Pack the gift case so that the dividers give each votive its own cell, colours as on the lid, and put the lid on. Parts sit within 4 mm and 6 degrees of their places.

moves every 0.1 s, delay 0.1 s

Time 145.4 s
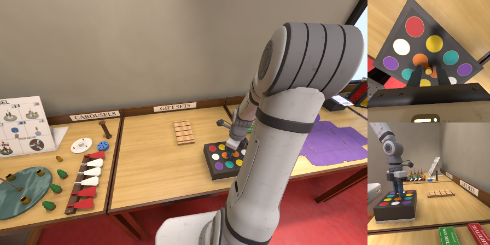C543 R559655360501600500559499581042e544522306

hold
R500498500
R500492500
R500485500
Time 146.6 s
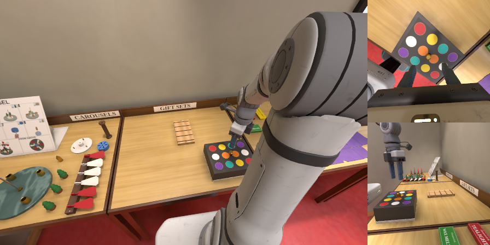C543 R559630361501600500559499581060e539517288

R500490500
hold
hold
hold
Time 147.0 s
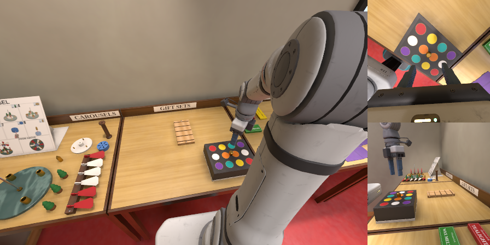C543 R559627360501600500559499581060e538516286

hold
hold
hold
hold
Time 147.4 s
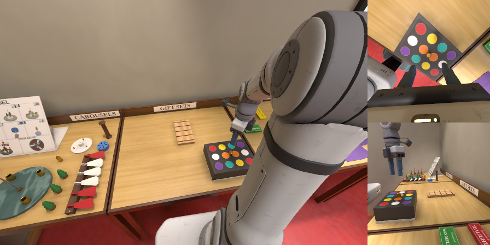C543 R559628360501600500559499581060e538516286

hold
